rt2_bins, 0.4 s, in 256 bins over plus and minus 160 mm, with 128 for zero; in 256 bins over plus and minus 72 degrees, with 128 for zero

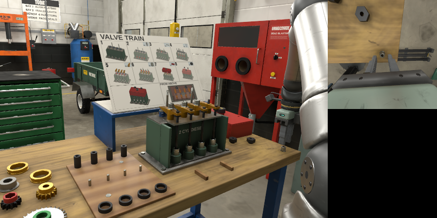R 391 -489 36, 0 0 -100, 8 -100 0, 32. Base. Camera -55 367 366, 80 -54 -26, -55 -83 4

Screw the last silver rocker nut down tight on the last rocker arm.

0 128 128 108 128 128 127 182 128 128 128
